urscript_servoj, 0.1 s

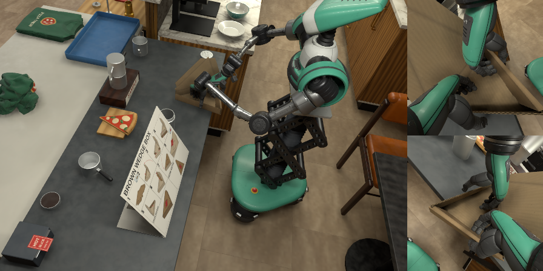R joints 54 31 -72 108 39 -84 59, 423 -23 903, -23 -4 -97, 95 18 -24, 20, tips 15 33 123, 21 68 124, 4 68 125, -13 65 121, -28 67 109. L joints 43 13 -34 78 51 -86 -46, 513 45 904, -2 16 -99, -20 97 16, 69, tips 15 -4 124, 21 -86 126, 4 -91 125, -12 -90 122, -28 -92 108. Torso joints 329. Base. Camera 482 1262 2096, -1 -64 -77, -99 -11 10
servoj([0.9498, 0.5445, -1.2490, 1.8887, 0.6756, -1.4675, 1.0314]) # right
rq_move(202) # right
set_thumb([0.015, 0.033, 0.123]) # right
set_index([0.021, 0.068, 0.124]) # right
set_middle([0.004, 0.068, 0.125]) # right
set_ring([-0.013, 0.065, 0.121]) # right
set_little([-0.028, 0.067, 0.109]) # right
servoj([0.7450, 0.2205, -0.5926, 1.3620, 0.8934, -1.5094, -0.8030]) # left
rq_move(71) # left
set_thumb([0.015, -0.004, 0.124]) # left
set_index([0.021, -0.086, 0.126]) # left
set_middle([0.004, -0.091, 0.125]) # left
set_ring([-0.012, -0.090, 0.122]) # left
set_little([-0.028, -0.092, 0.108]) # left
set_torso([0.329])
set_base([0.000, 0.000, 0.0000])

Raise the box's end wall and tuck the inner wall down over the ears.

servoj([0.9491, 0.5428, -1.2480, 1.8809, 0.6788, -1.4639, 1.0282]) # right
rq_move(244) # right
set_thumb([0.016, 0.047, 0.119]) # right
set_index([0.021, 0.060, 0.122]) # right
set_middle([0.004, 0.064, 0.124]) # right
set_ring([-0.013, 0.061, 0.120]) # right
set_little([-0.028, 0.066, 0.109]) # right
servoj([0.7533, 0.2117, -0.6159, 1.3181, 0.8725, -1.5157, -0.8048]) # left
rq_move(59) # left
set_thumb([0.015, -0.003, 0.125]) # left
set_index([0.022, -0.092, 0.126]) # left
set_middle([0.004, -0.093, 0.128]) # left
set_base([0.000, 0.000, 0.0001])
